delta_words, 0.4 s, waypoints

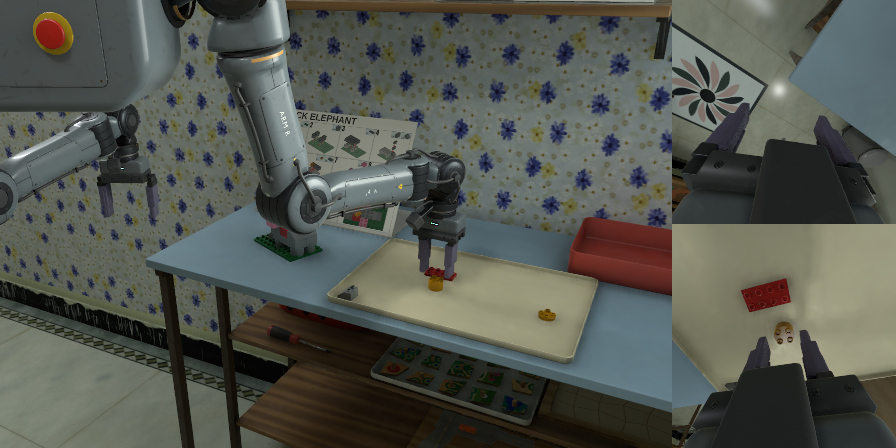R 202 574 1150, 0 100 0, 85 0 -52, 44. L -466 496 1295, 0 100 0, 100 0 -8, 94. Base. Camera 626, 0 38 92, 100 1 0

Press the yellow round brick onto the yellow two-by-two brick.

R down 12 tipaway 0 L right 0 B500500500
